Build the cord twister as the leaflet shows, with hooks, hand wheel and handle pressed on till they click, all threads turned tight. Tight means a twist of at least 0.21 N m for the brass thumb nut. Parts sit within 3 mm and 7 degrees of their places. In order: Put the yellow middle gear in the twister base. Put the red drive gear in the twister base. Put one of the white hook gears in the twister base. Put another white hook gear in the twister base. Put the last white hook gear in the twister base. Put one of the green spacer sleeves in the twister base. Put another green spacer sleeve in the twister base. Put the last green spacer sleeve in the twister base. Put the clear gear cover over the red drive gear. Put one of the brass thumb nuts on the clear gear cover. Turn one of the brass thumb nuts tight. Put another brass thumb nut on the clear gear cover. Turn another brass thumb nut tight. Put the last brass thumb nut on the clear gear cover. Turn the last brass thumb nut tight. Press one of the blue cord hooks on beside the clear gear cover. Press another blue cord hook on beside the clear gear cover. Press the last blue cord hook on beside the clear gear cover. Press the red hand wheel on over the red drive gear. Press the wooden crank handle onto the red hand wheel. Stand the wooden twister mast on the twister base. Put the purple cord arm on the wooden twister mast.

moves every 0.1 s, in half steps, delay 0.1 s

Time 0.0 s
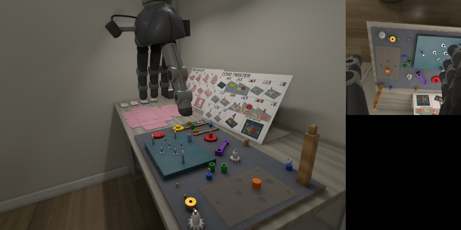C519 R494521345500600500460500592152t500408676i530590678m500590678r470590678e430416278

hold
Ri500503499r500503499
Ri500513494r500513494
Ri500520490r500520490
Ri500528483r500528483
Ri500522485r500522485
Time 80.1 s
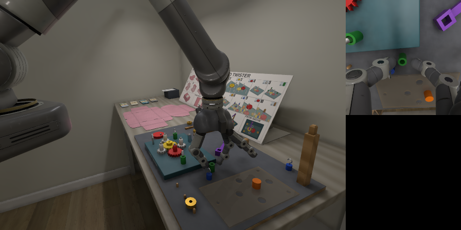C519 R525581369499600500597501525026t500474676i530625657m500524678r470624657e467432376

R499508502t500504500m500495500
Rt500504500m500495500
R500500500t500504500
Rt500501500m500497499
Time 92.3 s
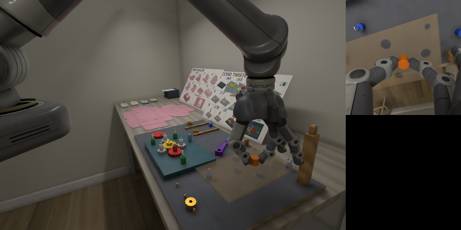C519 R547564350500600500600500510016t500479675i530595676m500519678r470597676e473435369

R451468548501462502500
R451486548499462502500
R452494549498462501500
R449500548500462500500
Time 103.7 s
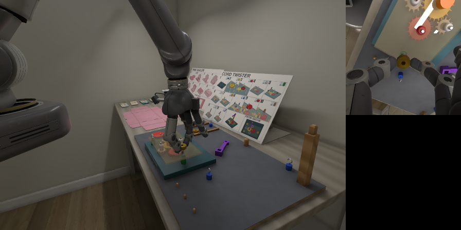C519 R502567375500600500560500580024t500475675i530599675m500522678r470602674e448414370

R499512498
R500514500
R500514500
R500508500
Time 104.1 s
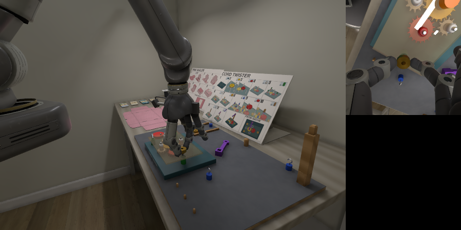C519 R502570375500600500560500580024t500475675i530599675m500522678r470602674e450416370

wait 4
R498500501
hold
hold
Rt500508498m500488496
R498500501500508500500t500509497m500486495
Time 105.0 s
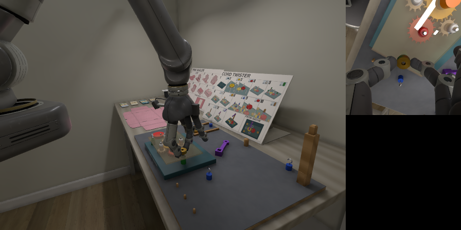C519 R502571375500600500560500580024t500476675i530599675m500523678r470602674e451417371

R498500501500544500500t500509497
R498500501500584500500t500509497i500499500r500506496e491506534
R500500500500600500500m500486495
R500500500500604500500i500499500
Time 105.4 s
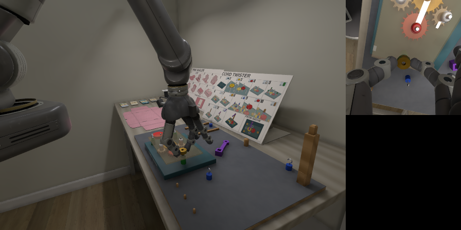C519 R502571375500600500583500556022t500477675i530599675m500522678r470602674e450417374

R500502500500604500500i500498501
R500502500500604500500
R500500500500604500500i500497501
R500502500500602500500e485516550
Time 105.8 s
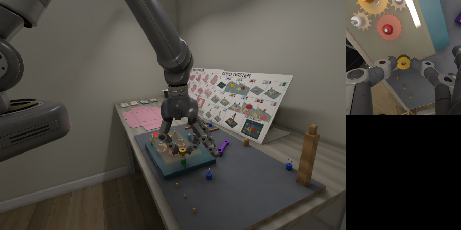C519 R502571375500600500598500479022t500477675i530597676m500522677r470603673e448419383

R500502500500602500500
R498500501500604500500
R498502499500604500500
R498502499500602500500
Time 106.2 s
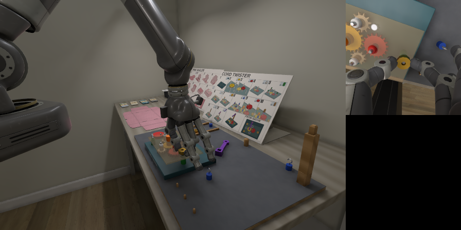C519 R502571375500600500553500415022t500477675i530595676m500522677r470603673e444423394

R498500501500602500500
R498500501498602501500
R498502499498604501500
R498502499500604500500
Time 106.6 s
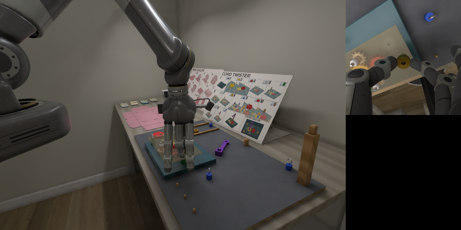C519 R502571375500600500477500403022t500477675i530595676m500522677r470603673e441429405

R498500499500604500500
R498500501500602500500
R498502501500602500500
R498502501500596500500t500507498m500490497r500504498
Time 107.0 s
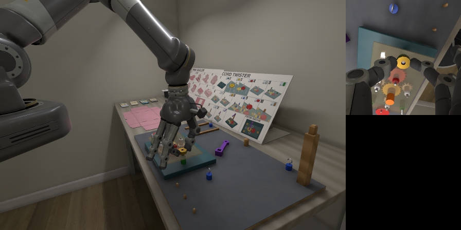C519 R502571375500600500414500449022t500476675i530595676m500522677r470603673e437439416

R498500501500560500500t500502499m500497499r500501499
R498500501500514500500t500499500m500501500r500499500
R498502499500458500500t500498500m500502500r500499501
R498502499498412501500t500498500m500503500r500496502
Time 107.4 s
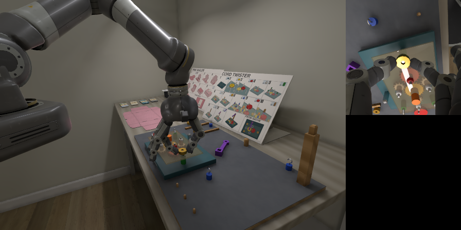C519 R502571375500600500400500492024t500475676i530595676m500522677r470603673e435445422

R499500498498394501500r500497502
R500498500500390500500t500499500i500504498r500501500
R500498500501390502500r500502499
R501498498500392500500i500509495r500509495
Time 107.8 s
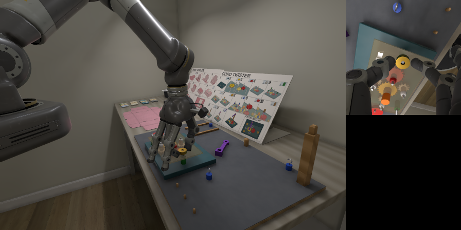C519 R501571375500600499432500427029t500473676i530595676m500525677r470602674e438435413

R502500499500392500500t500499500i500517490m500501500r500508494
R500500500500392500500i500520488r500516489
R501500502500392500500i500517488r500511492
R500498500500394500500i500511492m500501501r500517487
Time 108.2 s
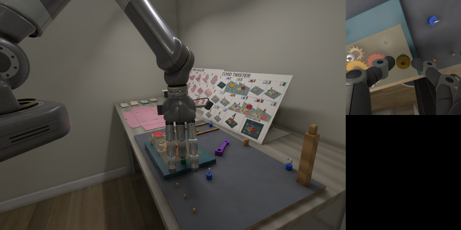C519 R502571375501600499509499400030t500472676i530612667m500525677r470608670e442427401

R500498500500394500500i500506495r500511491
R500500500500392500500i500504497
R500500500501392502500i500501499r500505496
R500500500501394502500i500502498
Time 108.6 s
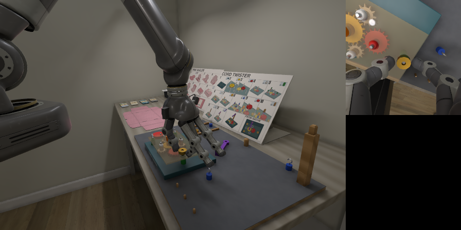C519 R502571375501600500580499440032t500472676i530623659m500527678r470622660e446421389

R500500500500394500500
R500500500500392500500r500501499
R500498500500392500500i500503497
R500500500500392500500
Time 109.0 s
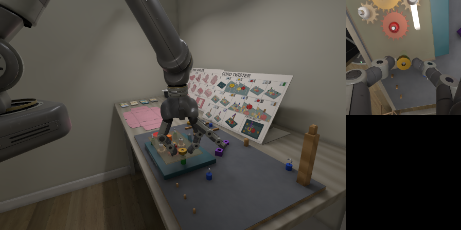C519 R502571375500600500598500519032t500472676i530622659m500527678r470624657e449418379

R498500501500394500500
R500500500500402500500t500504500i500502498m500495500
R500500500500438500500t500505500
R500500500501478502500t500501500m500498499
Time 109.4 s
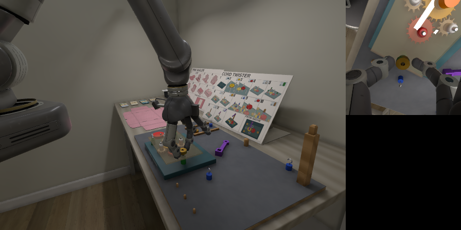C519 R502571376500600500554500584030t500472676i530622659m500526678r470624657e452417370

Rt500504499i500502498m500494498r500498502
R500500500500510500500t500507498i500499501m500489496r500494505
R500500500500550500500t500510497i500495504m500486495r500493506e493502525
R500500500500590500500i500492506r500492506
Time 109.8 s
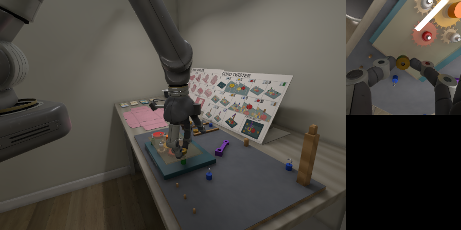C519 R502571375500600501547500588023t500475676i530620661m500521678r470623659e452417369

R500500500500606500500t500509497i500492506m500486495r500492506
R500500500500608500500i500492506r500492506
R500500500500608500500i500492505r500492505
R500500500500608500500i500495503r500492505
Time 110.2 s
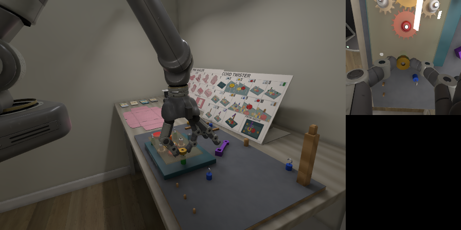C519 R502571375500600501595500532022t500476676i530612668m500521677r470613666e450418377

R498500499500608500500r500492505
R498500499500606500500i500496502r500492505
R498500501498606501500i500495503r500493504
R498500501498608501500
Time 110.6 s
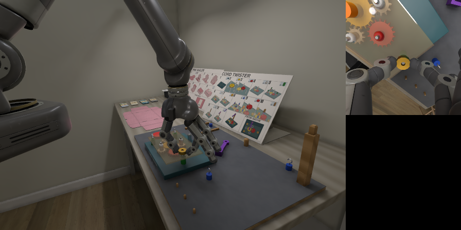C519 R502571375501600501587500451022t500476675i530606671m500521677r470603673e447421387

R498500499500608500500i500495502
R496500499500606500500i500497501r500498501e483526557
R496500501500606500500
R496500501500608500500i500496502r500498501
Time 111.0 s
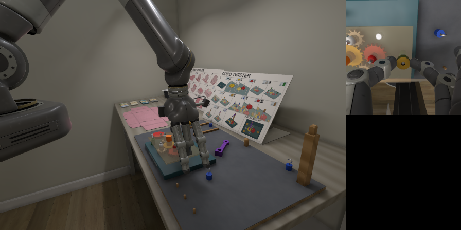C519 R502571375500600500523500403022t500476676i530599674m500521677r470599675e443426399

R496500501500608500500
R496500501500608500500
R496500501500606500500
R496500501500606500500
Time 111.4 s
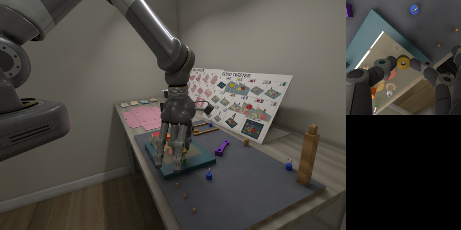C519 R502571375500600500443500418022t500476675i530596676m500521677r470597676e439434411

R496500501501608502500
R497500503501600502500t500507498i500499500m500489497
R499500502500562500500t500502499m500497499
R499500502500522500500t500499500i500501500m500501500
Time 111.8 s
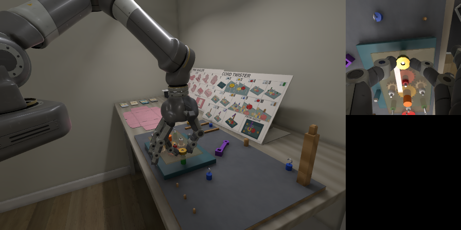C519 R502571375500600500401500484022t500476676i530595676m500521677r470597676e436444421

R498500501500504500500t500498500i500501500m500502500
Rt500497500m500503500
hold
hold
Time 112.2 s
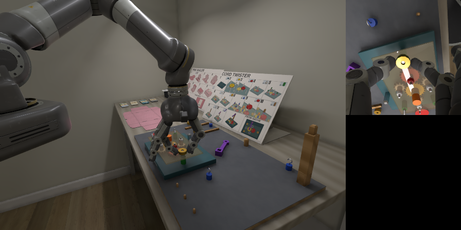C519 R502571375500600500400500495027t500473676i530596676m500524678r470597676e435446423

Ri500511494m500501500r500510494
Ri500517490m500501500r500516490
R498500501500474500500i500517490m500501500r500520487
R500500500500430500500i500516489m500501500r500516489
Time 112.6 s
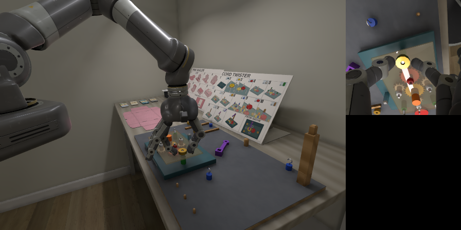C519 R502571375500600500400500492030t500472676i530608670m500525678r470608669e435446423

R499500498500402500500i500513490r500512491
R499500498500392500500
R500500500500392500500i500505495r500504496
R500498500500392500500
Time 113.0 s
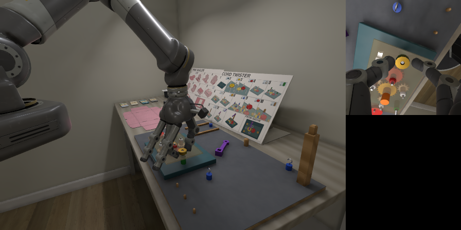C519 R501571375500600500432500426031t500472676i530622659m500526678r470623659e438437414

R502498499500392500500i500502498
R501500498500392500500
R500500500500392500500
R500498500500394500500
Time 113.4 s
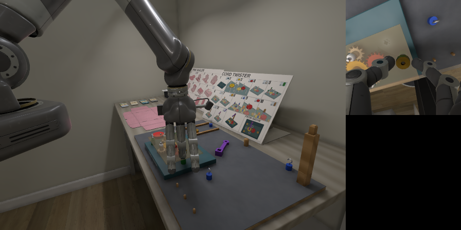C519 R502571375500600500509500400031t500472676i530625657m500526678r470624657e442428402

R500498500500394500500
R500500500500392500500
R500500500500392500500
R500500500500394500500
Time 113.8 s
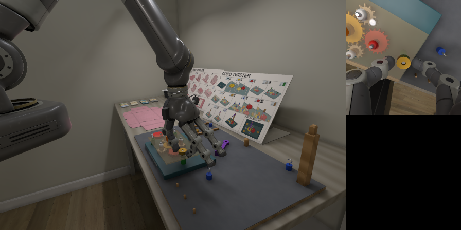C519 R502571375501600500580500440031t500472676i530625657m500526678r470624657e446422391

R500500500500394500500
R500498500500392500500
R500500500500392500500
R500500500500394500500
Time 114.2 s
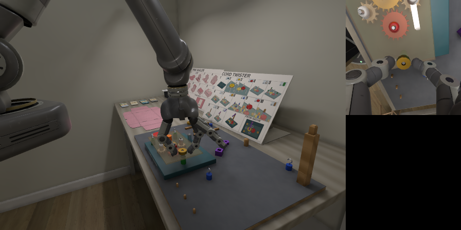C519 R502571375501600500598499519031t500472676i530625657m500526678r470624657e449418380

R500500500500394500500
R500500500500394500500
R498500501500418500500t500505500m500495500
R500500500500460500500
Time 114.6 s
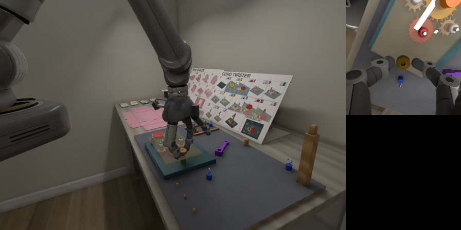C519 R502571375500600501554499584031t500472676i530625657m500526678r470624657e452417371

R500500500t500501500m500499500
Rt500503499i500498502m500495498r500499502
R500500500501528502500t500507498i500494506m500490497r500495504
R500500500501572502500t500510497i500493506m500486495r500493506
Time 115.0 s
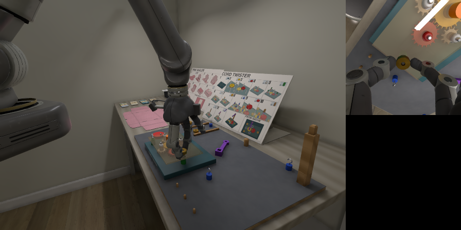C519 R502571375500600501548499588024t500475676i530624657m500522678r470624657e452417369

R500500500500600500500t500509497i500492506r500492506e486506544
R500500500500608500500t500509497i500492506m500486496r500492506
R500500500500608500500t500509497i500492506r500492506
R500500500500608500500i500492505r500492505
